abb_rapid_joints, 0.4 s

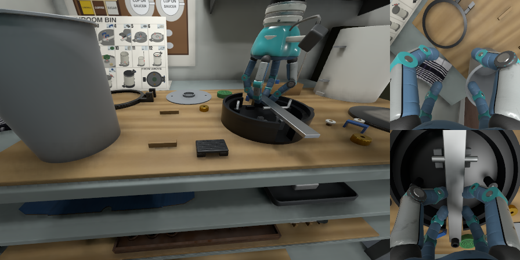R joints 105 47 -104 96 109 -66 14, 476 -153 68, 0 0 -100, 67 75 0, 28, tips 0 -21 122, 21 0 122, 0 21 122, -21 0 122. L joints 121 63 -96 89 -67 84 -37, 518 239 284, 21 0 -98, 9 -100 2, 62, tips 0 38 123, 37 0 123, 0 -37 123, -37 0 123. Torso joints 413. Base. Head 0 32. Camera 167 0 167, 85 0 -52, 0 -100 0
T_ROB_R: MoveAbsJ [105.3,46.9,-103.7,96.0,109.0,-66.4,14.3], vmax, fine, tool0;
T_ROB_R: g_MoveTo 28.4;
T_ROB_R: Set_thumb [0.0,-20.8,122.5];
T_ROB_R: Set_index [20.8,0.0,122.3];
T_ROB_R: Set_middle [0.0,21.0,122.3];
T_ROB_R: Set_ring [-20.6,0.0,122.2];
T_ROB_L: MoveAbsJ [120.7,62.9,-95.8,88.9,-67.1,84.3,-37.2], vmax, fine, tool0;
T_ROB_L: g_MoveTo 61.8;
T_ROB_L: Set_thumb [0.0,37.8,123.3];
T_ROB_L: Set_index [37.4,0.0,123.1];
T_ROB_L: Set_middle [0.0,-37.4,123.1];
T_ROB_L: Set_ring [-37.4,0.0,123.1];
Set_torso [412.9];
Set_base [0.0,0.0,0.0];
Set_head [0.0,31.5];

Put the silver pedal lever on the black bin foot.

T_ROB_R: MoveAbsJ [103.0,45.5,-103.8,93.9,108.6,-65.9,12.6], vmax, fine, tool0;
T_ROB_R: g_MoveTo 13.7;
T_ROB_R: Set_thumb [0.0,-5.8,114.9];
T_ROB_R: Set_index [-0.6,0.0,111.0];
T_ROB_R: Set_middle [0.0,-1.8,110.2];
T_ROB_R: Set_ring [0.7,0.0,111.0];
T_ROB_L: g_MoveTo 62.1;
T_ROB_L: Set_thumb [0.0,37.9,123.6];
T_ROB_L: Set_index [37.7,0.0,123.2];
T_ROB_L: Set_middle [0.0,-37.7,123.2];
T_ROB_L: Set_ring [-37.7,0.0,123.2];
